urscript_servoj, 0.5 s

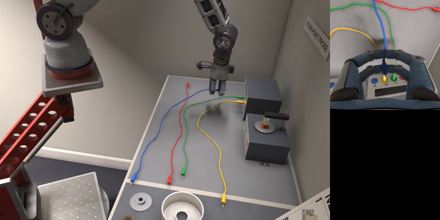R joints 24 49 100 20 33 -105, 721 -188 96, 7 18 -98, 44 88 19, 0, tips 19 -7 130, 18 6 130, -18 9 129, -18 -12 129. Torso joints 566. Base. Camera 172 -1034 675, 30 77 -56, 94 -35 1
servoj([0.4161, 0.8558, 1.7439, 0.3523, 0.5805, -1.8263])
rq_move(255)
set_thumb([0.019, -0.007, 0.130])
set_index([0.018, 0.006, 0.130])
set_middle([-0.018, 0.009, 0.129])
set_ring([-0.018, -0.012, 0.129])
set_torso([0.566])
set_base([0.000, 0.000, 0.0000])

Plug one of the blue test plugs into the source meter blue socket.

servoj([0.4941, 1.0011, 1.5932, 0.5024, 0.5922, -1.8774])
set_thumb([0.018, 0.011, 0.115])
set_index([0.018, -0.022, 0.106])
set_middle([-0.018, -0.017, 0.110])
set_ring([-0.018, 0.015, 0.109])
